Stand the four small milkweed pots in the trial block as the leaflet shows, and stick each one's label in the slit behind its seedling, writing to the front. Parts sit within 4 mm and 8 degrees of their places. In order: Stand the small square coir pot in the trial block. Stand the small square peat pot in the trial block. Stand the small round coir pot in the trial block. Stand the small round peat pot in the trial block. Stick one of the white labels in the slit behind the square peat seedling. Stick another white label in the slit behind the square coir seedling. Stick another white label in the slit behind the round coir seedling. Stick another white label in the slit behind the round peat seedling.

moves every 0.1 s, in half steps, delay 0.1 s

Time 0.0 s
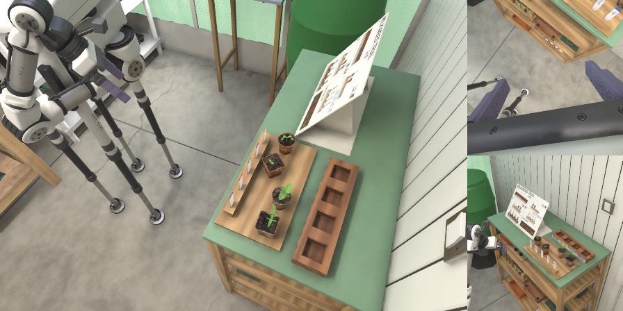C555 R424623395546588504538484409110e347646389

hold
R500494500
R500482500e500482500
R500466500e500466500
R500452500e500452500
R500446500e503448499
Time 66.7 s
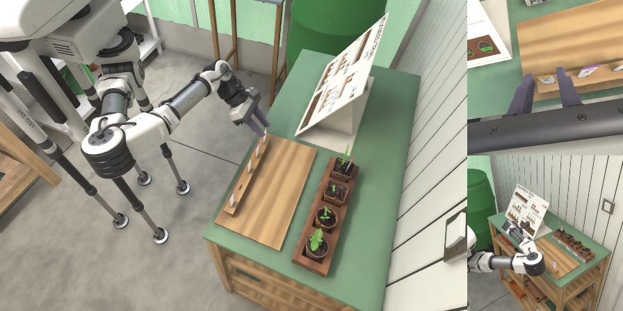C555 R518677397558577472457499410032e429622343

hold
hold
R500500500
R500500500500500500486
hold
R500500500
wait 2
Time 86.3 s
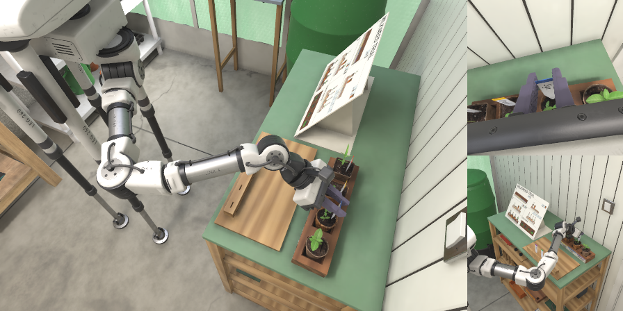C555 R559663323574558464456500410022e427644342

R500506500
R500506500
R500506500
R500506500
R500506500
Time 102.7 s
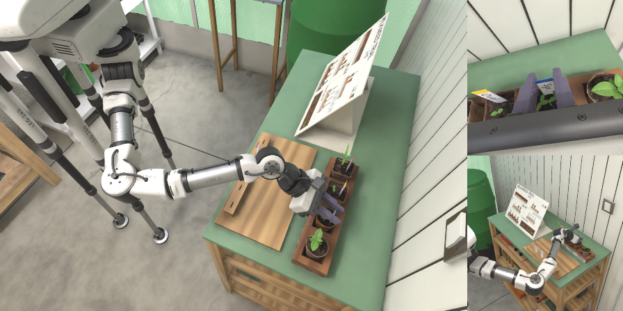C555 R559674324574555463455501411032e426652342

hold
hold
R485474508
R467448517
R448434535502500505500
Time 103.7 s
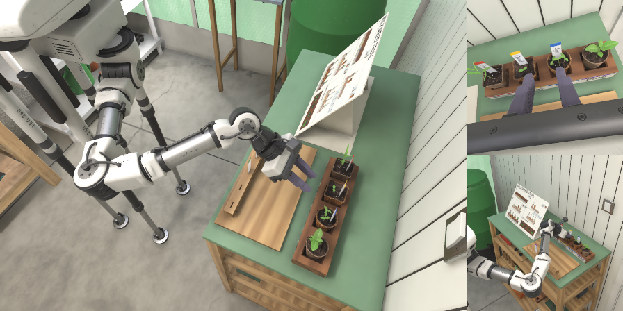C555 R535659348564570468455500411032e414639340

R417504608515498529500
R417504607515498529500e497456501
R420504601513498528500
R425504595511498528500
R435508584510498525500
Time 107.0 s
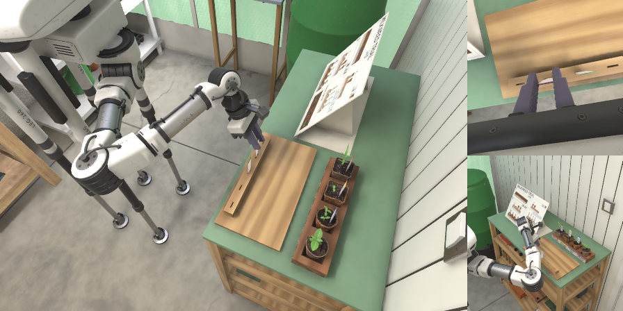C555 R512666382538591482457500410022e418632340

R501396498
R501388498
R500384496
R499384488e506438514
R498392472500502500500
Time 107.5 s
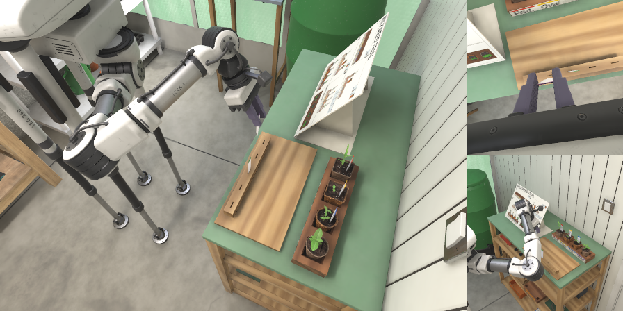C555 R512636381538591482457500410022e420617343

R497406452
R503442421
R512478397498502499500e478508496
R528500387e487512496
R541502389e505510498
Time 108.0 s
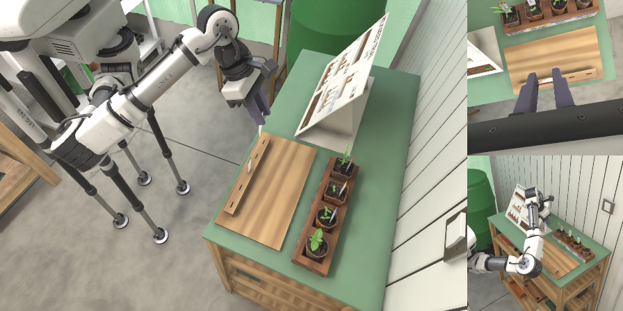C555 R514626360538591482456501410022e416614343

R551502394500502500500e524508501
R557502396e537504502
R562502399e544498506
R567502399
R570502401498502499500
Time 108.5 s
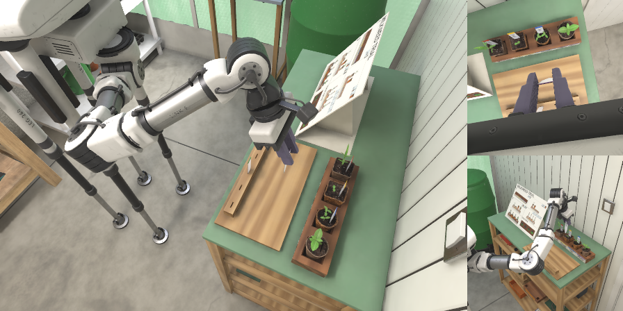C555 R528626333538591482455501411022e426615344

R571506403
R571520408
R566538414e572504521
R557566428e552520516
R542588445
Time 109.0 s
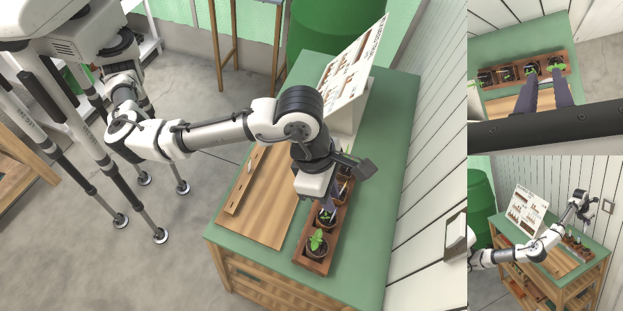C555 R545635309537591482454501411022e445616349

R527602467
R514604485
R504592495
R503578499e487540489
R502560501e490528493
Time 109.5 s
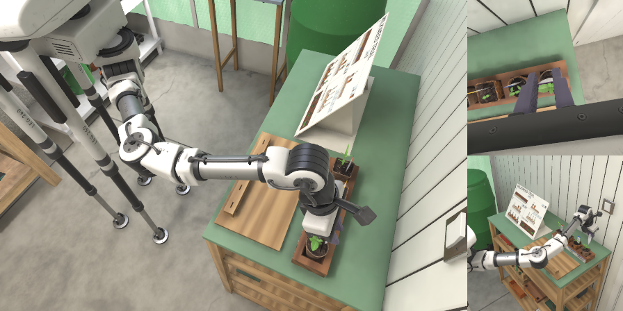C555 R548657305538591481454500411022e445629347

R500544500e491522496
R500522500e495510497
R499508502
hold
R500502500500502500500
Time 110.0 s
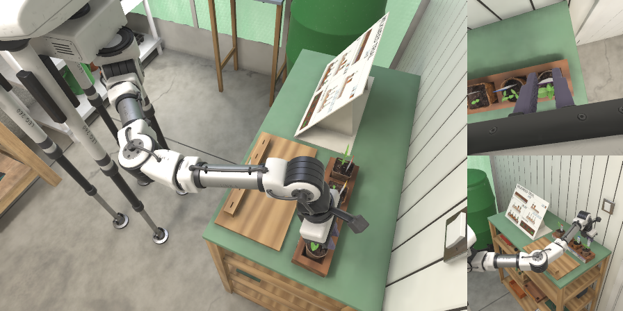C555 R548663305538591481454500411022e443632346

hold
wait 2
R499500502
hold
R499502502
R499504502
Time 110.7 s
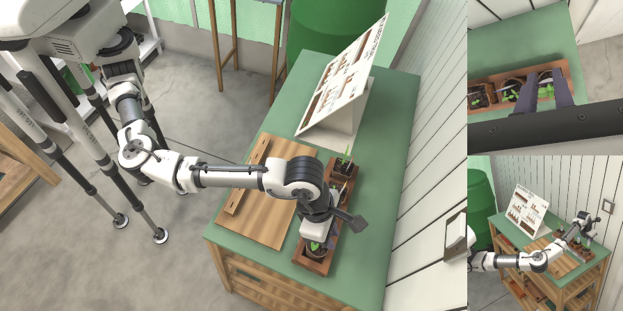C555 R548663305538591480454500411022e443632346

R500506500
R500506500
R500506500
R500506500
R500506500
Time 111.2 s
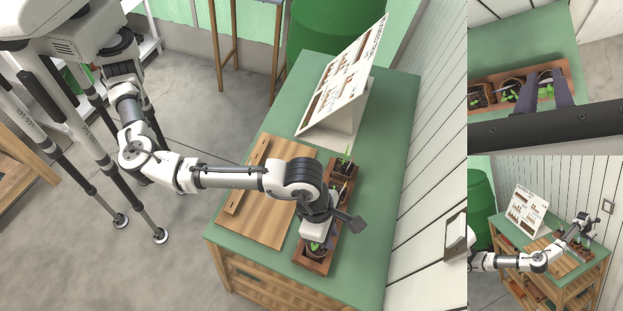C555 R548665306538591480454500411022e443633346

R500506500
R500508500
R499510502
R499512502499498497500
R499512502
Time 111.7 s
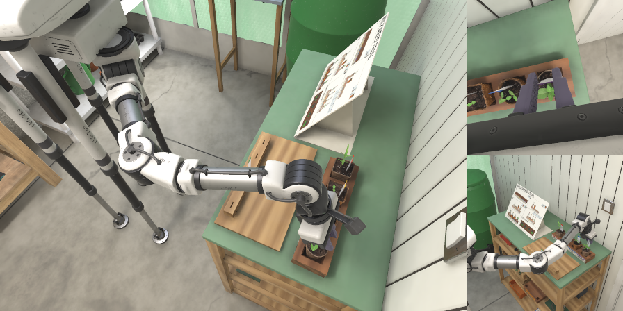C555 R548667306538590480454500411022e442635345

R498512499
R500510500
R500512500
R502512501
R500512500
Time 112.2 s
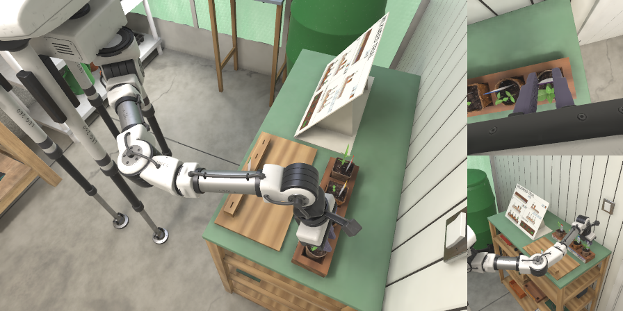C555 R547670306539590480454500411022e441637345

R500512500
R500512500
R502512501
R500510500
R500508500
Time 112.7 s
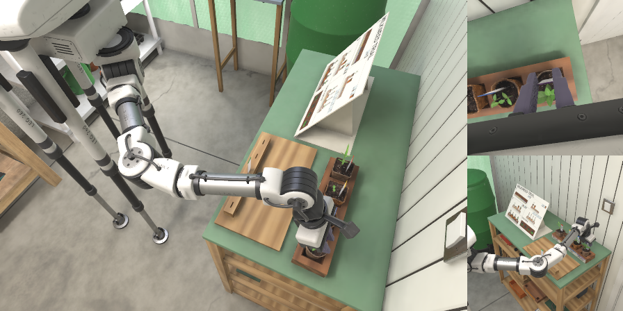C555 R548673306539590480454500411022e441639345

R500506500
R500500500
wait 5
R500500500500500500510
hold
hold
hold
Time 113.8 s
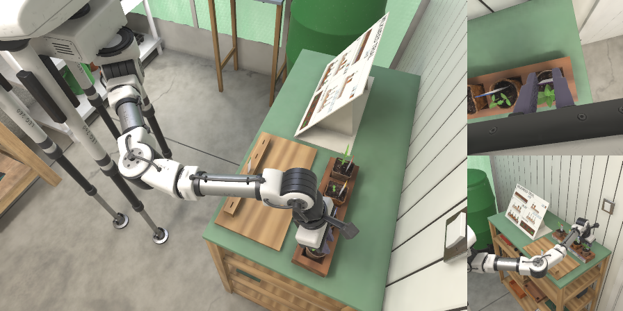C555 R548674306539590480454500411022e441639345

hold
hold
hold
hold
R494470504500500500540
R484438510499500497540
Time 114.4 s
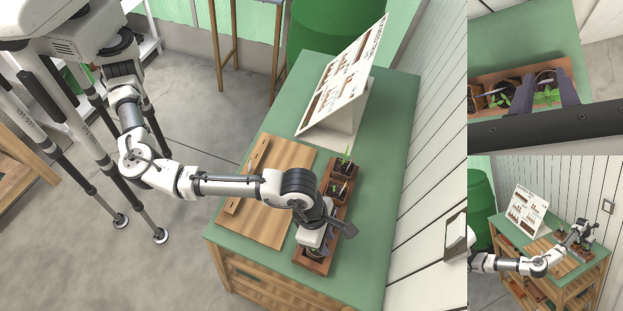C555 R547672306539590480454500411045e441638345

R467416522493500488535
R453418533489502477500
R445430545483502465500e382512474
R443448553480500459500
R447464550480500459500
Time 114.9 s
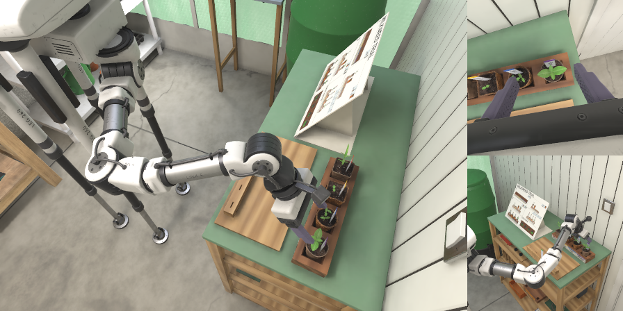C555 R536653315557576470454499411080e417638340

R457472544484500464500
R466480534487500472500
R474486525490498480500
R487492514494498488500
hold
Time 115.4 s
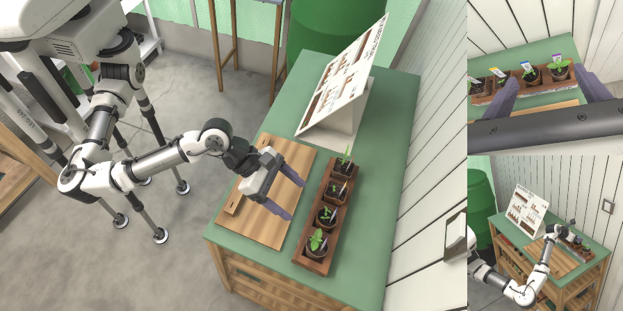C555 R528648324573557463454500411080e401648341

hold
hold
hold
hold
hold
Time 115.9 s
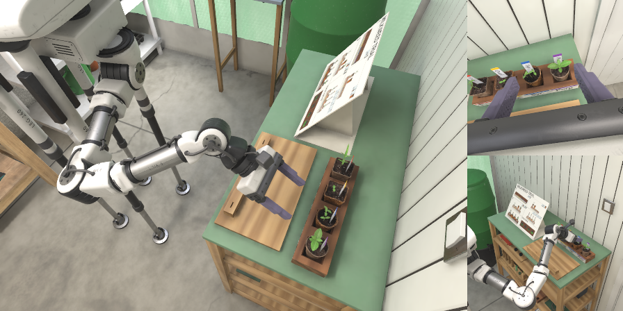C555 R528648324573557463455500411080e401648341

hold
hold
hold
hold
hold
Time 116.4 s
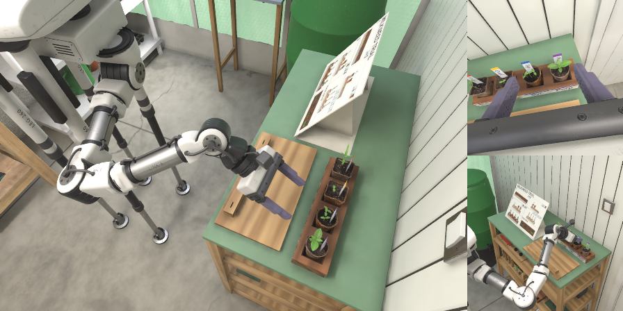C555 R528648324573557463455500411080e401648341

done
